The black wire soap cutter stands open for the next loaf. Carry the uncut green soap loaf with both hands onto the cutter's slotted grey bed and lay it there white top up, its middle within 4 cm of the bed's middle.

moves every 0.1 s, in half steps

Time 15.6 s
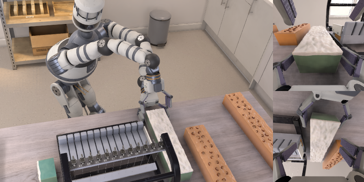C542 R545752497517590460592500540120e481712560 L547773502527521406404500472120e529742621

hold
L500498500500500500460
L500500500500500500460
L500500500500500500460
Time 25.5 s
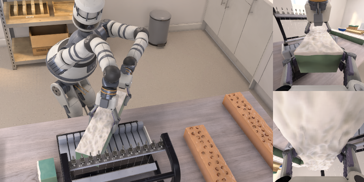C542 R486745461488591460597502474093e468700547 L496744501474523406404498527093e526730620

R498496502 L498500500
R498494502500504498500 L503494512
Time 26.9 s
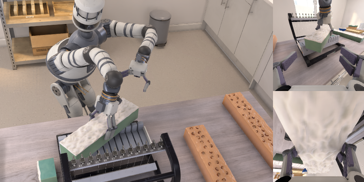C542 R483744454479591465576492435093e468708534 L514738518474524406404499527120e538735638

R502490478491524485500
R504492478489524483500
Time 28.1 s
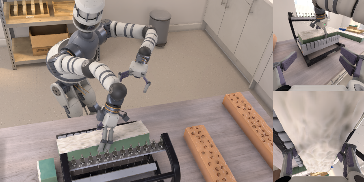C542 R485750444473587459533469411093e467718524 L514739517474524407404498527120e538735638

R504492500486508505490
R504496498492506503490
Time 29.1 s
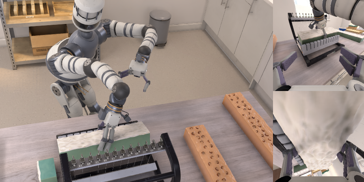C542 R485749444470584456532465412093e469719525 L514739518474524407404498527120e538735638

hold
R500504498498502500510
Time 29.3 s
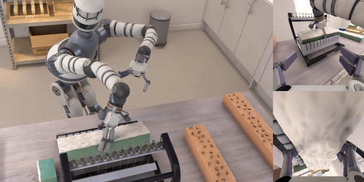C542 R485749444469584456532465412093e469719524 L514739518474524407404498527120e538735638

R500500500500500500520
R498500500
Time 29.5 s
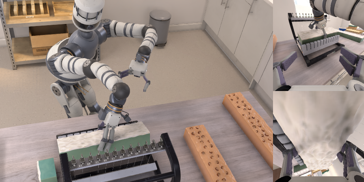C542 R485749444469585457532466411094e468720523 L514739518474524407404498527120e538735638

R498498498498500500526
R502488504
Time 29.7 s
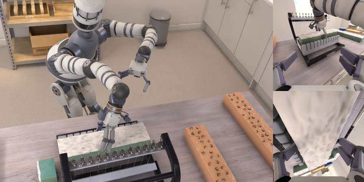C542 R485750443469584456532466412118e468720524 L514739518474524407404498527120e538735638

R503478516
R504464524
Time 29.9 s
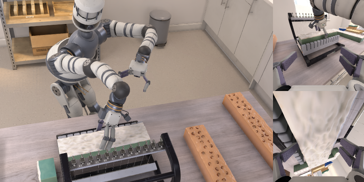C542 R485748444469584456532465412119e469719525 L514739518474524407404498527120e538735638

R503454530
R501440538
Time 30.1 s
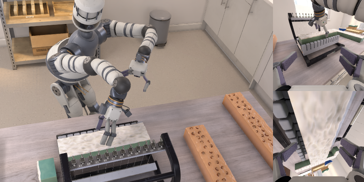C542 R486744446469584456532465412120e469716527 L514738518474524407404498527120e538735638

R498428546
R492426547
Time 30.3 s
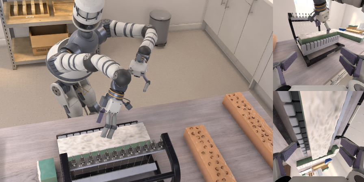C542 R486736452470584456532465412120e468713529 L514738518474524407404498527120e538735638

R488432543
R485448537
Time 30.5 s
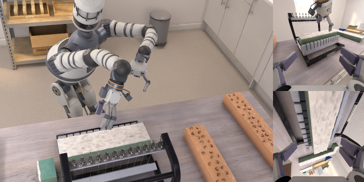C542 R485729456470584456532465412120e468709532 L514738518474524407404498527120e538735638

R486462529
R491478517
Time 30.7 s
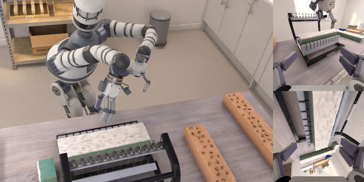C542 R483725459470584456532465412120e467706535 L514738518474524407404498527120e538735638

R495492508
hold
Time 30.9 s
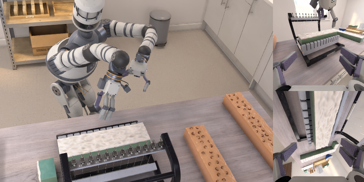C542 R483724460470584456532465412120e467706536 L514738518474524407404498527120e538735638

hold
hold
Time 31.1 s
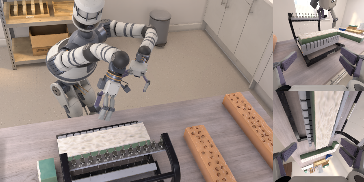C542 R483724460469584456532465412120e467706536 L514738518474524407404498527120e538735638

hold
hold
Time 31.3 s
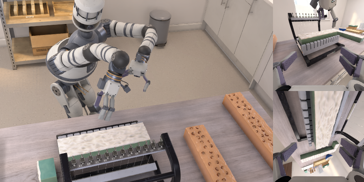C542 R483724460469584456532465412120e467706536 L514738518474524407404498527120e538735638

hold
hold
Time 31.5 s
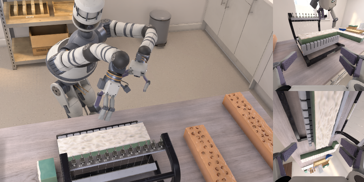C542 R483724460469584456532465412120e467706536 L514738518474524407404498527120e538735638

hold
hold
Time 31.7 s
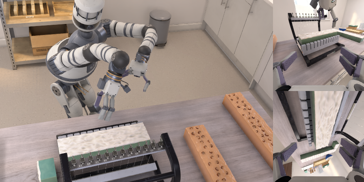C542 R483724460469584456532465412120e467706536 L514738518474524407404498527120e538735638

done
